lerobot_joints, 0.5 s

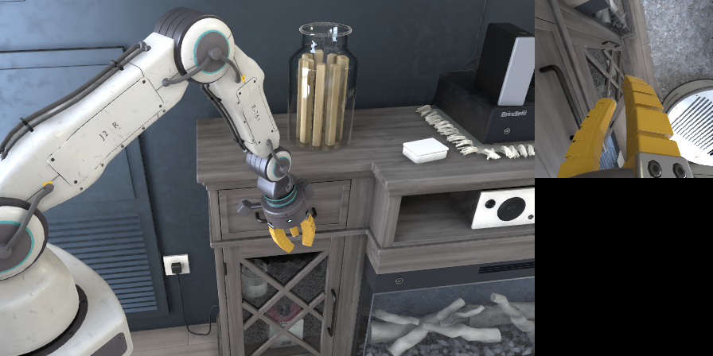R joints 12 56 101 4 33, 563 -110 75, 32 -7 -94, -68 -71 -18, 25. Torso joints 459. Camera -72 -515 694, 68 52 -52, 61 -80 -1
{"j1.pos": 12.4, "j2.pos": 56.2, "j3.pos": 101.0, "j4.pos": 3.6, "j5.pos": 32.9, "grip.pos": 24, "t1.pos": 458.6}

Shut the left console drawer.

{"j1.pos": 17.0, "j2.pos": 47.6, "j3.pos": 100.4, "j4.pos": 20.5, "j5.pos": 28.1, "grip.pos": 85, "t1.pos": 458.5}
